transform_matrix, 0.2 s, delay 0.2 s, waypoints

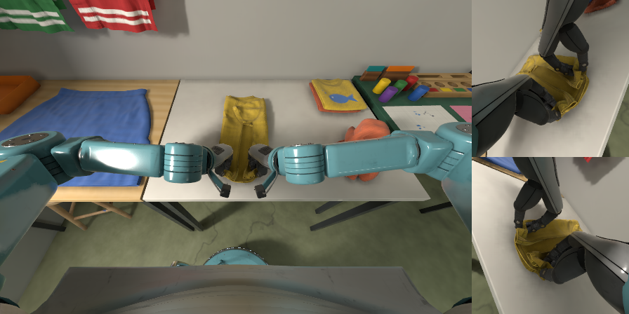R 419 -65 798, 1 0 -100, 91 42 1, 10, tips 15 33 125, 21 57 126, 4 58 125. L 420 38 798, 0 0 -100, -91 43 0, 7, tips 15 -34 125, 21 -56 126, 4 -56 126. Base. Head 0 57. Camera 182 0 1242, 54 0 -84, 0 -100 0
right matrix: -0.424 0.906 0.006 0.419 0.906 0.424 0.004 -0.065 0.001 0.007 -1.000 0.798; gripper: 0.010; thumb: 0.015 0.033 0.125; index: 0.021 0.057 0.126; middle: 0.004 0.058 0.125
left matrix: -0.425 -0.905 0.001 0.420 -0.905 0.425 0.001 0.038 -0.002 0.000 -1.000 0.798; gripper: 0.007; thumb: 0.015 -0.034 0.125; index: 0.021 -0.056 0.126; middle: 0.004 -0.056 0.126
base: 0.000 0.000 0.000
head: 0.000 1.000

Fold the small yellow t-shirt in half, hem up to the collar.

right matrix: -0.425 0.905 0.000 0.420 0.905 0.425 0.002 -0.065 0.002 0.001 -1.000 0.795; gripper: 0.000; thumb: 0.015 0.039 0.125; index: 0.021 0.048 0.125; middle: 0.004 0.050 0.125
left matrix: -0.424 -0.905 -0.001 0.420 -0.905 0.424 0.003 0.038 -0.002 0.002 -1.000 0.795; gripper: 0.000; thumb: 0.015 -0.037 0.124; index: 0.021 -0.048 0.125; middle: 0.004 -0.049 0.125
head: -0.003 1.000
